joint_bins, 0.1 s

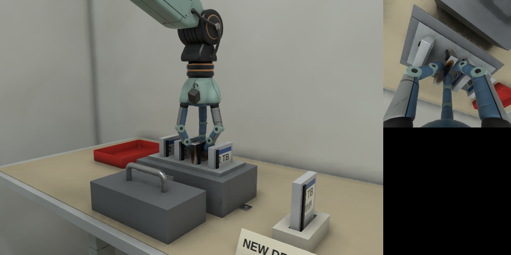R joints 2 35 68 0 66 -93, 587 -21 122, 0 -1 -100, -2 100 -1, 21, tips 0 -20 148, 16 9 147, -15 9 147. Torso joints 155. Camera 42 -465 290, 74 64 -18, 65 -76 0

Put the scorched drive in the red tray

128 128 128 128 128 128 17 128 134 126 125 126 124 131 126 124 128
